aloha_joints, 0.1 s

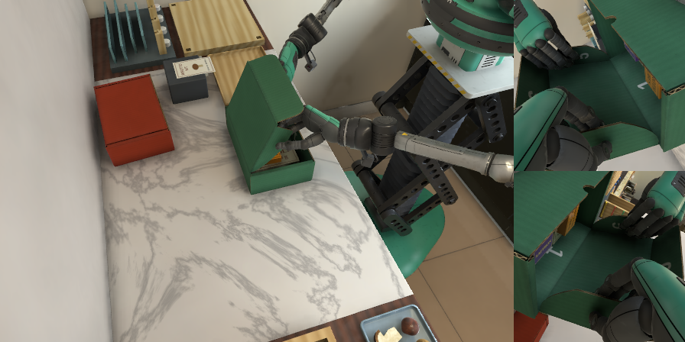R joints 19 44 -44 116 4 -23 -41, 526 -81 149, 96 -6 -27, 6 100 -1, 0, tips 14 41 122, 21 56 125, 4 55 124, -13 54 122, -27 56 109. L joints 52 62 -82 115 -41 -20 27, 527 121 146, 96 3 -27, -3 100 -2, 0, tips 17 -39 122, 20 -53 125, 5 -52 124, -13 -50 122, -28 -50 110. Torso joints 356. Base. Camera 743 661 779, -18 -59 -79, -96 29 0
[0.900, 1.078, -1.431, 2.010, -0.710, -0.349, 0.469, 0.00, 0.017, -0.039, 0.122, 0.020, -0.053, 0.125, 0.005, -0.052, 0.124, -0.013, -0.050, 0.122, -0.028, -0.050, 0.110, 0.334, 0.767, -0.764, 2.027, 0.077, -0.401, -0.713, 0.00, 0.014, 0.041, 0.122, 0.021, 0.056, 0.125, 0.004, 0.055, 0.124, -0.013, 0.054, 0.122, -0.027, 0.056, 0.109, 0.356, 0.000, 0.000, 0.000]

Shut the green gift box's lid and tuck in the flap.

[0.707, 1.056, -1.320, 1.990, -1.036, -0.391, 0.629, 0.00, 0.016, -0.046, 0.120, 0.020, -0.046, 0.122, 0.004, -0.052, 0.124, -0.012, -0.047, 0.121, -0.028, -0.050, 0.109, 0.179, 0.707, -0.687, 2.000, -0.102, -0.279, -0.722, 0.00, 0.018, 0.048, 0.120, 0.020, 0.051, 0.123, 0.004, 0.054, 0.124, -0.013, 0.053, 0.122, -0.027, 0.054, 0.109, 0.356, 0.000, 0.000, 0.000]
